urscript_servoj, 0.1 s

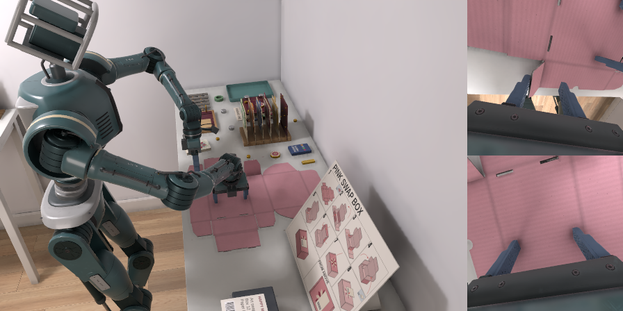R joints 66 14 -97 70 84 -54 -36, 479 21 17, -1 34 -94, 100 2 0, 95. L joints 76 52 -107 114 76 -55 64, 371 162 68, 0 -24 -97, 0 -97 24, 51. Torso joints 468. Base. Camera 393 -1199 1027, 7 82 -56, 99 -12 -6
servoj([1.1486, 0.2483, -1.6863, 1.2284, 1.4589, -0.9434, -0.6303]) # right
rq_move(35) # right
servoj([1.3210, 0.9050, -1.8686, 1.9854, 1.3248, -0.9672, 1.1204]) # left
rq_move(136) # left
set_torso([0.468])
set_base([0.000, 0.000, 0.0000])

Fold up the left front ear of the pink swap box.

servoj([1.1314, 0.2377, -1.6938, 1.2091, 1.4477, -0.9230, -0.6316]) # right
servoj([1.3123, 0.8978, -1.8366, 1.9855, 1.3731, -0.9348, 1.1005]) # left
rq_move(161) # left
set_base([0.000, 0.000, 0.0005])
